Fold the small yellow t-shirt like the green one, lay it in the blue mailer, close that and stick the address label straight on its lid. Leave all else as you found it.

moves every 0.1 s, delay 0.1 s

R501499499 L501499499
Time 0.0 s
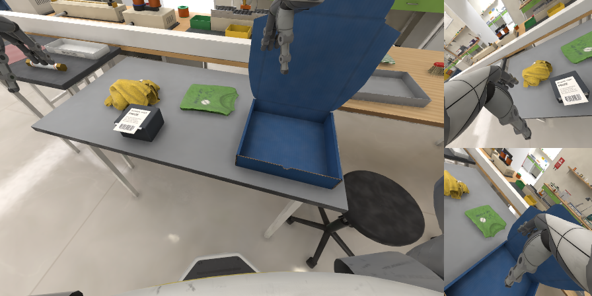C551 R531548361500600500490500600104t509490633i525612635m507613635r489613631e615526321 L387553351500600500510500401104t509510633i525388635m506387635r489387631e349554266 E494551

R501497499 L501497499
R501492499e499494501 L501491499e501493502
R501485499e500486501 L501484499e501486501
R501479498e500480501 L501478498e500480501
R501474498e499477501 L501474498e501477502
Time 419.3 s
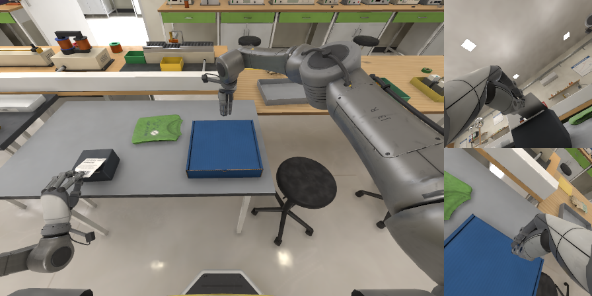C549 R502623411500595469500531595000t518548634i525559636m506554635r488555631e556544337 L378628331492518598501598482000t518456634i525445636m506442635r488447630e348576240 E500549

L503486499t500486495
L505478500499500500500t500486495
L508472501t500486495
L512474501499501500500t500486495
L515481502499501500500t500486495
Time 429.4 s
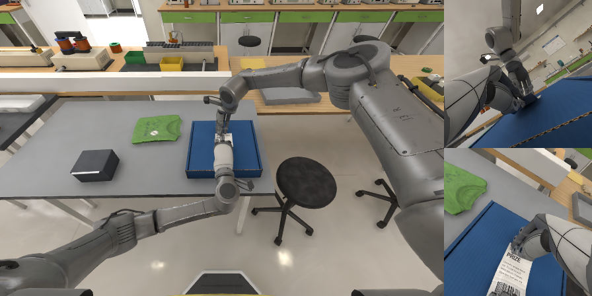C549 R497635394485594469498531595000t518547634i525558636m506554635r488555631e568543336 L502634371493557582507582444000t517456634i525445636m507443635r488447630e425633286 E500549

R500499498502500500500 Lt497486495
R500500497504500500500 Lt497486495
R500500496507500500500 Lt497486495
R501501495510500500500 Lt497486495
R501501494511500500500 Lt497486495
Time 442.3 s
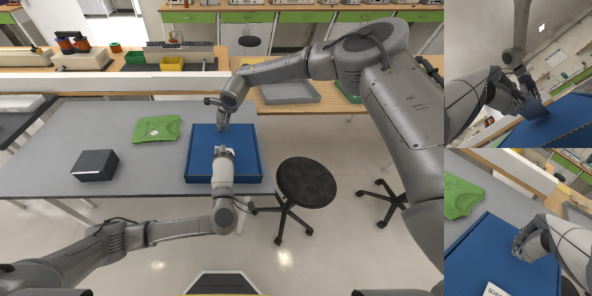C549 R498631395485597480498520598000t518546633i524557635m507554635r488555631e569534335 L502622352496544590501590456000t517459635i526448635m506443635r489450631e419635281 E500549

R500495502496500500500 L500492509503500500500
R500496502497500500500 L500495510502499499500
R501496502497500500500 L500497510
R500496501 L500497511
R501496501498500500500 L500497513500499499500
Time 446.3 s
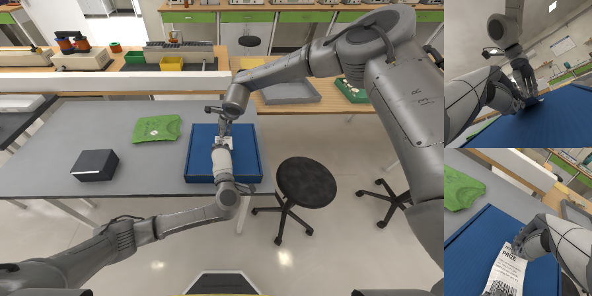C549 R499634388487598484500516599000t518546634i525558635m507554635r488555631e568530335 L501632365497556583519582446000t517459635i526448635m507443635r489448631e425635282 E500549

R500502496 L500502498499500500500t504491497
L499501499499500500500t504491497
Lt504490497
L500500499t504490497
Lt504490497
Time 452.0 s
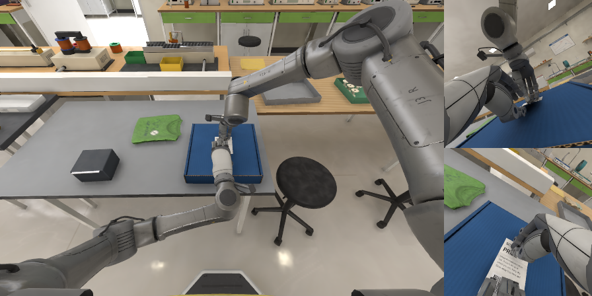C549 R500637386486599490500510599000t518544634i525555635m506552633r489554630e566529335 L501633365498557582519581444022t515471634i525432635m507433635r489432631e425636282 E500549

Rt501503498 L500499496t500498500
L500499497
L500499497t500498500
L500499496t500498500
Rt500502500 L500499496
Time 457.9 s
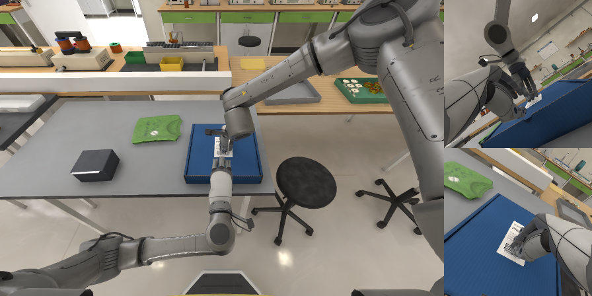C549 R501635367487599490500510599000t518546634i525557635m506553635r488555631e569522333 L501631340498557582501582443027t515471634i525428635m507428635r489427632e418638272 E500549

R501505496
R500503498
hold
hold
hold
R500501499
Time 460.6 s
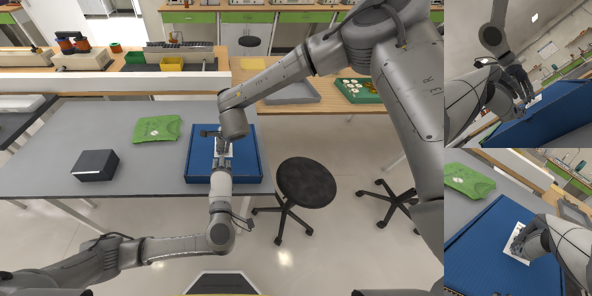C549 R497636366487599490500510599000t518546634i525557635m506554635r488555631e566523334 L501631340498557582501582443027t515471634i525428635m507428635r489427632e418638272 E500549

R498504499
R500502499
hold
hold
R500500499
R500502499
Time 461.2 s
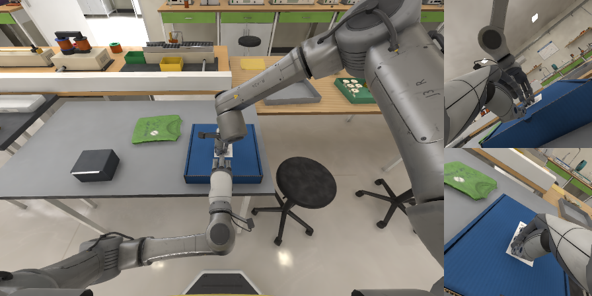C549 R496637366487599490500510599000t518546634i525557635m506554635r488555631e564525334 L501631340498557582501582443027t515471634i525428635m507428635r489427632e418638272 E500549

R500505499
R501506498
R501506498
hold
hold
R501507497
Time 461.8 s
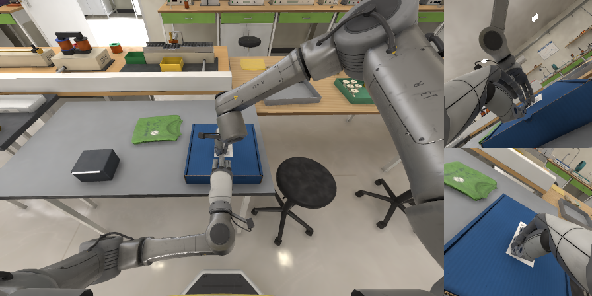C549 R496638367487599490500510600000t518546634i525556635m506552634r488554631e564526335 L501631341498557582501582443027t515471634i525428635m507428635r489427632e418638273 E500549

hold
R501506497
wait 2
R500500499
R501499499
R501497501
R501493503
R500493507
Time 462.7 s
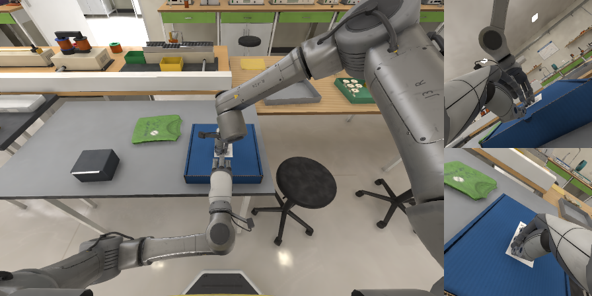C549 R496637367487599490500510599000t518546634i525557635m506553634r488555631e565525334 L501631340498557582501582443027t515471634i525428635m507428635r489427632e418638272 E500549

R500495509
R500497512
R500498514
R500499515
R500499514
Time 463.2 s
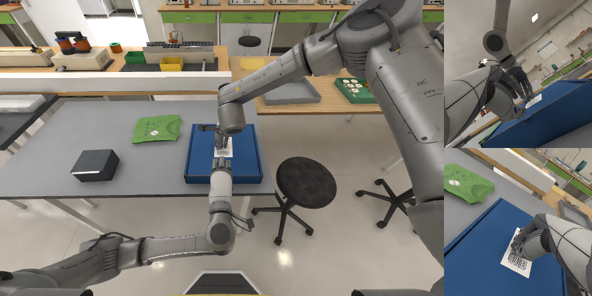C549 R496635373487599490500511599000t518546634i525557635m506553635r488555631e565525334 L501631340498557582501582443027t515471634i525428635m507428635r489427632e418638272 E500549

R500499514
R500499515
R500500514
R500501513
R500501511
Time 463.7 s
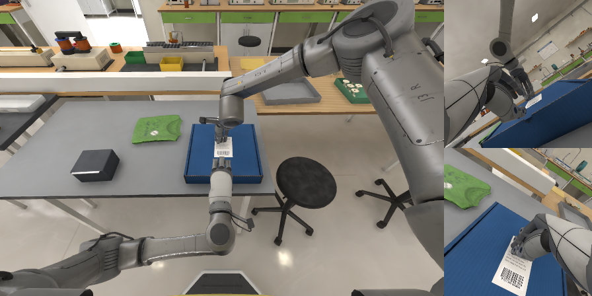C549 R496635381487599489500511599000t518546634i525557635m506553635r488555631e565528335 L501631340498557582501582443027t515471634i525428635m507428635r489427632e418638272 E500549

R500502508
R500503504
R501503502
R501502500
hold
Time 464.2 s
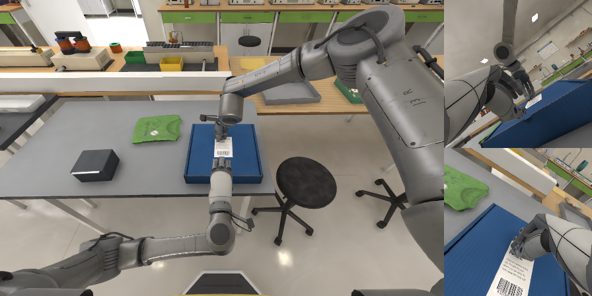C549 R496637386487599490500511599000t518546634i525557635m506553635r488555631e564531335 L501631340498557582501582443027t515471634i525428635m507428635r489427632e418638272 E500549

hold
R500502499
R500503499
R501504498
R501505498
hold
R501506498
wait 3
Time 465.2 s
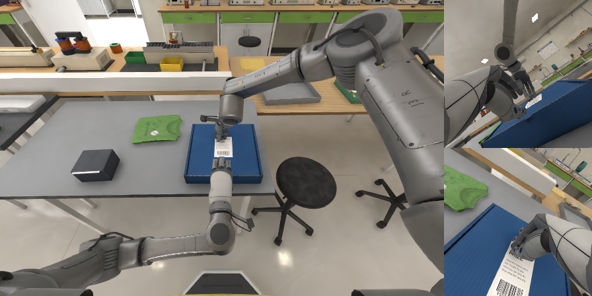C549 R496637387487599490500510600000t518546634i525556635m506552634r488555631e564531336 L501631341498557582501582443027t515471634i525428635m507428635r489427632e418638273 E500549

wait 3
R501504498 L501500499
R501501497 L501500498
R501498496 L500501497500501500500
R500496496 L500502496
R500494494 L501504496500501500500
R500494492 L501506497
R500496490 L500507498
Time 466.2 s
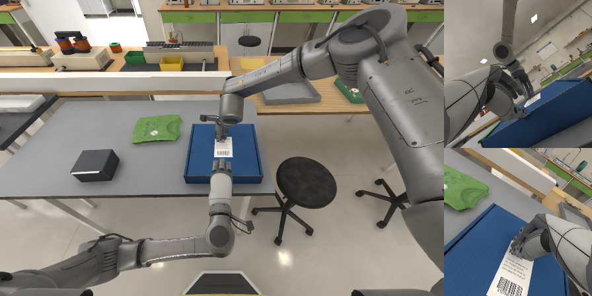C549 R496636385487599490500510599000t518546634i525557635m506553635r488555631e565530335 L502633339499557582500582443027t515471634i525428635m507428635r489427632e417639271 E500549

R500498489 L500508498
R500498489 L500508498
R500499487 L500507499
R500500488 L500505499
R500501489 L500505500
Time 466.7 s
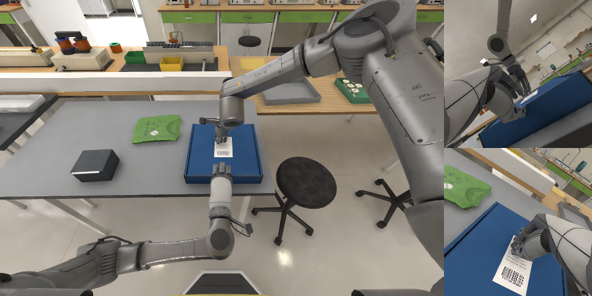C549 R496635379487599490500510599000t518546634i525557635m506553635r488555631e565527335 L502637338499557582500582443027t515471634i525428635m507428635r489427632e416639270 E500549

R500502491 L500505500
R499503494 L500505501
R499504497 L500504501
R500503498 L500503501
hold
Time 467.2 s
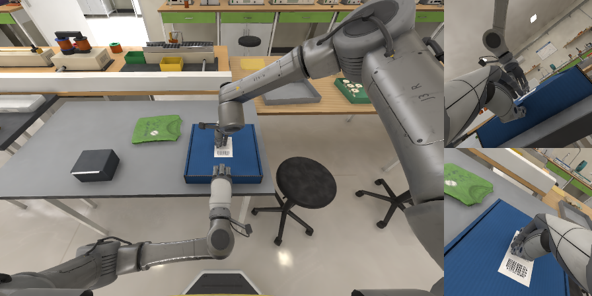C549 R496637376487599490500510599000t518546634i525557635m506553635r488555631e565527335 L502640339499557582500582443027t515471634i525428635m507428635r489427632e416639269 E500549

Rt501504499
R500500499
R500500499 Lt500501501
hold
hold
L500499500
R500501499
Lt500499499
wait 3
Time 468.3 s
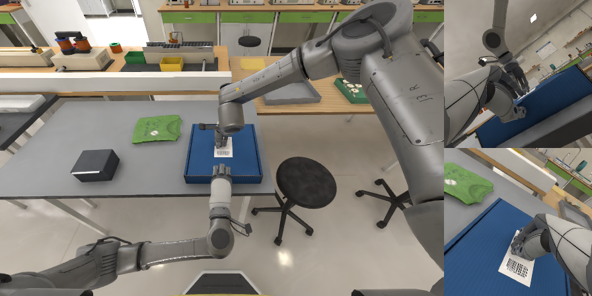C549 R496637376487599490500510599000t518546634i525557635m506553634r488555631e565528335 L502641340499557582500582443028t515472634i525428635m507428635r489427632e416639270 E500549

R500501498
R500503498
R500504498
R500505498
Lt500499500
hold
R500506498
hold
hold
Rt501504499
hold
Rt501504499 Lt500499501
Rt501504499
Rt501503499
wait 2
R500500499500500500500 Lt500500499
hold
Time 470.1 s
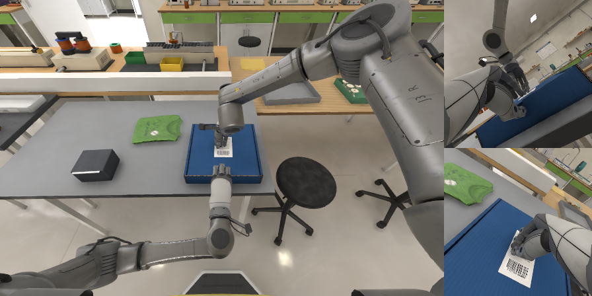C549 R496638377487599490500510600000t518545635i525556635m506552634r488555631e565528336 L502641340499557582500582443027t515471635i525428635m507428635r489427632e416639270 E500549

R501500498499500500500
R502496497i500499500
R503493498
R508493500
R512496500
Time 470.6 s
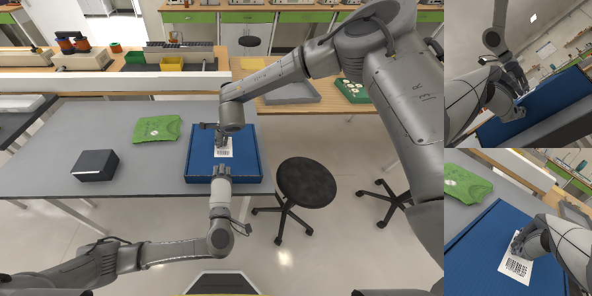C549 R496636376487599490500511599000t518546634i525558636m506553635r488555631e566527335 L502641340499557582500582443028t515471634i525428635m507428635r489427632e416639270 E500549

R513499500 L501500499
R510502500
R506504500
R502505499i499498499
R501503499
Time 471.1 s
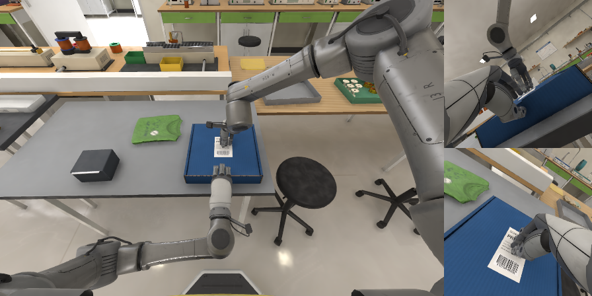C549 R502636376487599489500511599000t518546634i525557636m506553635r488555631e570527334 L502641340499557582500582443027t515471634i525428635m507428635r489427632e416639270 E500549

hold
Rt501503499
hold
R500500499
R500502499
R500504499
R500505499t501504499
hold
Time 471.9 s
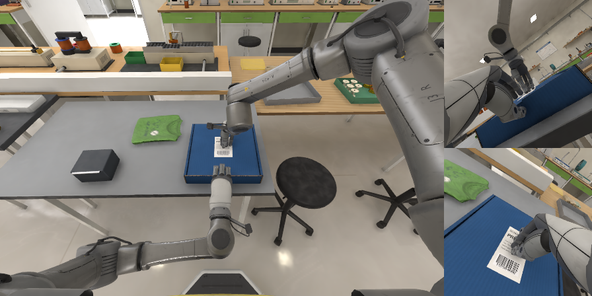C549 R502638377487599490500510599000t518546634i524557635m506552634r488555631e570528335 L502641340499557582500582443027t515471634i525428635m507428635r489427632e416639270 E500549

R500505498t501504499
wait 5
Rt501504499
hold
hold
R500504498t501503499
R500501498
R500499498
R500499498
hold
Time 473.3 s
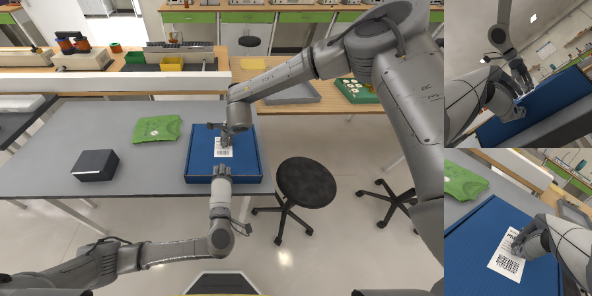C549 R502637376487599490500511599000t518545635i524557635m506553634r488555631e570527334 L502641340499557582500582443027t515471634i525428635m507428635r489427632e416639270 E500549

hold
R500500498
R500500496i500499499
R499500494
R499500494
R499501494i500498500
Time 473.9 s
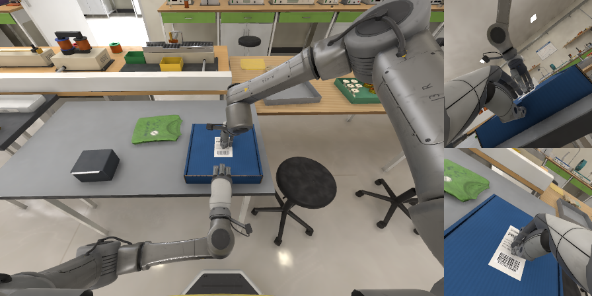C549 R502637375487599490500511599000t518546634i525558635m506553634r488555631e570527334 L502641340499557582500582443027t515471634i525428635m507428635r489427632e416639270 E500549

R499501494
R499501494
R500501494i499498499
R500501494
R499501494 Lt500500501
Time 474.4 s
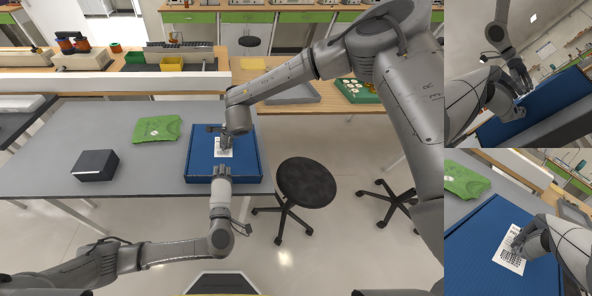C549 R501637373487599490500510599000t518546634i525557635m506553634r488555631e570527334 L502641340499557582500582443027t515471634i525428635m507428635r489427632e416639270 E500549

R499501494t501503499
R500501494
R500501495
hold
hold
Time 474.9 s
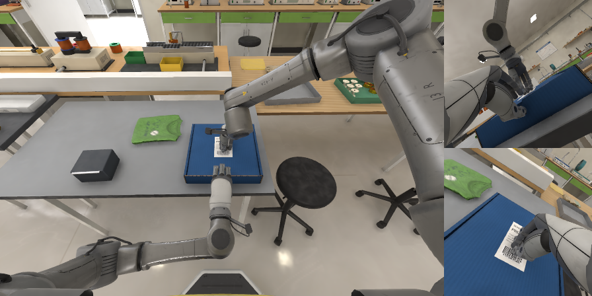C549 R501637371487599490500510599000t518546634i525558635m506553634r488555631e570527334 L502641340499557582500582443027t515471635i525428635m507428635r489427632e416639270 E500549

Lt500500499
hold
R500498498t500502500i500499500m500502501r500502500 L500498498t500502499i500498500m499497500r500498500
R501494499t499495500i500504500m501507501r500507501 L499495496t499504499i500497500r500497500
R502488500t498488500i500509500m500510500r500512500 L499491493t499503500m500497500
R503482500t498486500i501510500m500510500r500512500 L499488490
R505478500t500498500i500499500m500501500r500499500 L497486489t500503500i500497500m500497500r500497500
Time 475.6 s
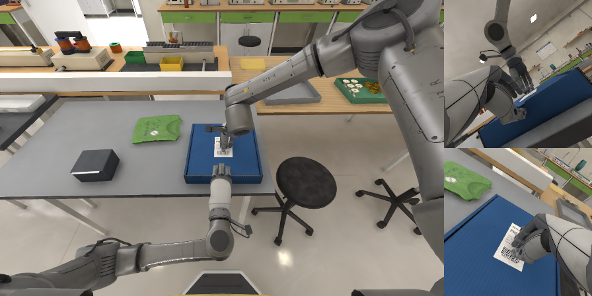C549 R502634371487599490500511599007t517539634i525563635m506561635r488564631e571525333 L501638338499557582500582443034t514475634i525425635m506425635r489424632e416639269 E500549

R508476500501499499500t500501500i500498500m500501501r500498500 L494486491501500500500t499506500i500493500m500494500r500493500
R510476500502498499500t500499500i500501500m500504501r500501500 L490486493t499509500i500490500m500491500r500490500
R513476501502498499500t499493500i500508500m500509500r500508500 L485486495502500500500t498510500i500489500m500489500r500489500e485495501
R516477500501498499500t498490500i500511500m500511500r500511500 L481488495t498511500i500489500m500489500r500489500e481493501
R518478500501498498500t498489500i500511500m500511500r500511500 L478488495t499509500i500491500m500491500r500491500e478493499
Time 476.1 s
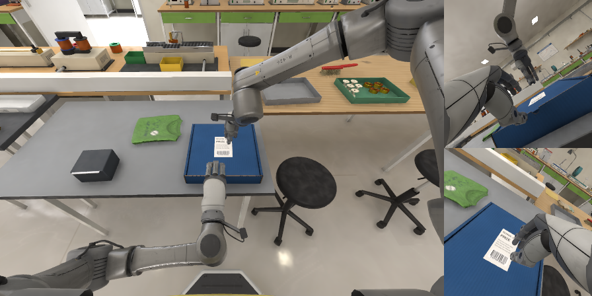C549 R507621372488599492498508600019t516533635i525568635m506568635r488569632e577515330 L496631334500556583500583444055t513485634i525413636m507414635r489413632e412639267 E500549

R519480499501498498500t498489499i500511500m500511500r500511500 L477489496501500500500i500495500e477492497
R520481499501498499500t498489499i500511500m500511500r500511500 L476491496502500500500e476491497
R520482499502498499500t498489500i500511500m500511500r500511500 L476492497e476490496
R520484499502498498500t498489500i500511500m500511500r500511500 L478493497502499500500e478490496
R521486498501498497500t498490500i500510500m500510500r500510500 L479494497e479490496
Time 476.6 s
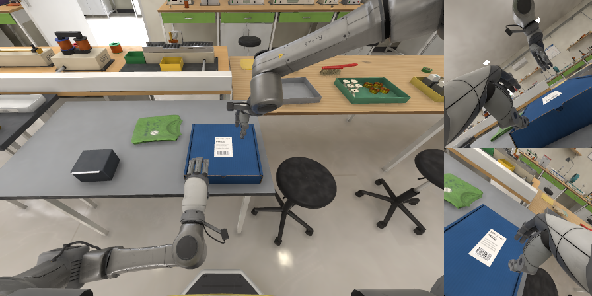C549 R518611372491599495494505600053t513516634i525586635m506586635r488586632e587507324 L483626332500554584500584446069t512492634i525407636m507407635r489406632e399634265 E500549

R521486498501498498500m500506500 L478495497502500501500e478489496
R522487497501498498500 L478495497e477488495
R523487497502498497500 L478495497502500500500e477487495
R524488497502498497500 L477496497e477485494
R525490496501497498500 L476497498501499500500e477484494
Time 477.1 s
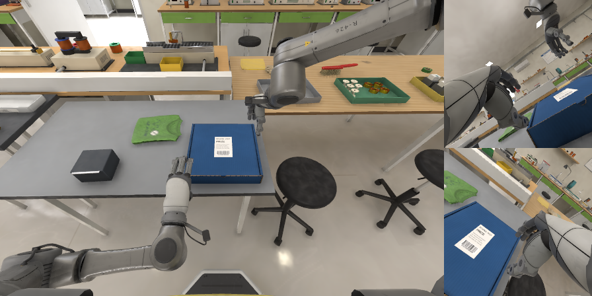C549 R530604371496600498490502600069t512508634i525594635m506593635r488594632e596501317 L471623331500552586500586448069t512492634i525407636m507407635r489406632e386627262 E500549

R524491496501497498500 L477497498502499500500
R523493496501498498500 L479498498
R520494496501499498500 L483498499
R515496497501499499500 L487499499501500500500
R509498498 L492500499
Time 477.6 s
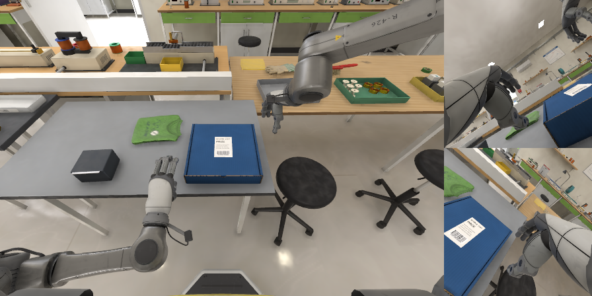C549 R543600370499600500486500599069t512508634i525594635m506593635r488594632e607499309 L460622331500550586500586450069t512492634i525407636m507407635r489406632e375619258 E500549

R504499498
Re496497501 L499499499
R500499499
hold
hold
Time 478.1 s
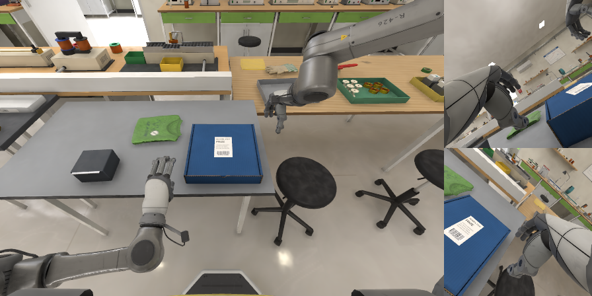C549 R544600370499600500486500599069t512508634i525594635m506593635r488594632e608498307 L458622331500550587500587450069t512492634i525407636m507407635r489406632e373618257 E500549

hold
hold
hold
hold
hold
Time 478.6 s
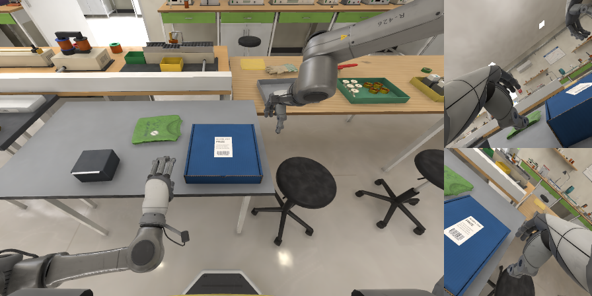C549 R544600370499600500486500599069t512508634i525594635m506593635r488594632e608498308 L458622331500550587500587450069t512492634i525407636m507407635r489406632e373618257 E500549

hold
hold
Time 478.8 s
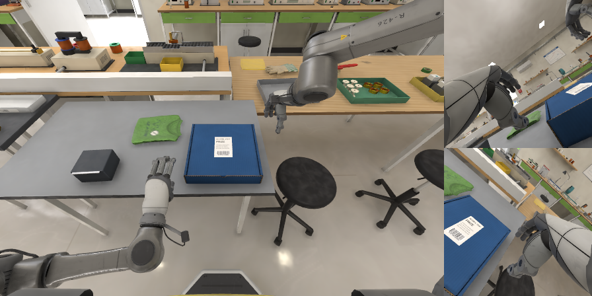C549 R544600370499600500486500599069t512508634i525594635m506593635r488594632e608498308 L458622331500550587500587450069t512492634i525407636m507407635r489406632e373618257 E500549

hold
hold
hold
hold
hold
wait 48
done
